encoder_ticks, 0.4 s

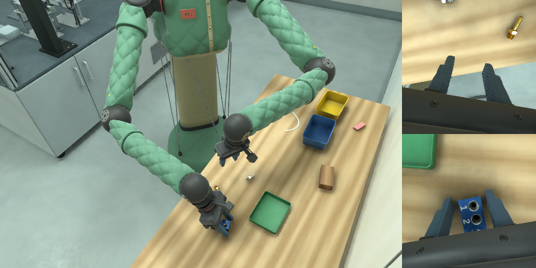R joints 55 23 -48 70 -116 75 -29, 999 -107 20, 23 41 -88, 87 -49 0, 48. L joints 68 20 -71 88 -100 101 -100, 790 -42 92, -20 -7 -98, 28 -96 2, 44. Torso joints 693. Camera 1456 -234 967, -68 10 -73, 22 97 -7
2674,2308,1498,2847,723,2900,1713,48,2816,2276,1245,3044,908,3193,911,44,693

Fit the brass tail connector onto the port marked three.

2674,2308,1498,2846,724,2901,1712,8,2816,2276,1245,3044,908,3193,911,44,693
